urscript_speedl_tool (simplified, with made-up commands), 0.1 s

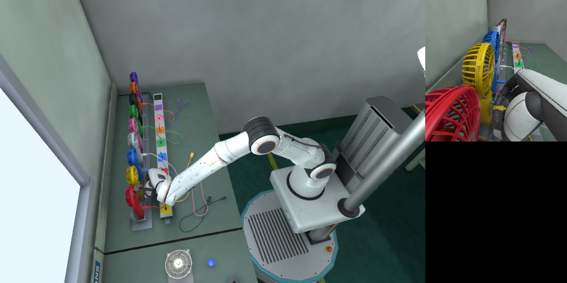R -333 1074 596, -54 84 -2, -3 1 100, 0, tips 22 55 154, 26 81 156, 9 65 89, -14 61 79, -32 59 72. Base. Camera 1137, -1 77 64, 100 1 0

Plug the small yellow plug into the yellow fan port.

speedl(in_tool([0.008, -0.005, 0.005, 0.00, 0.00, 0.00]), a=5)
rq_move(255)
set_thumb([0.000, 0.000, 0.000])
set_index([0.000, 0.000, 0.000])
set_middle([0.000, 0.000, 0.000])
set_ring([0.000, 0.000, 0.000])
set_little([0.000, 0.000, 0.000])
set_base([0.000, 0.000, 0.00])
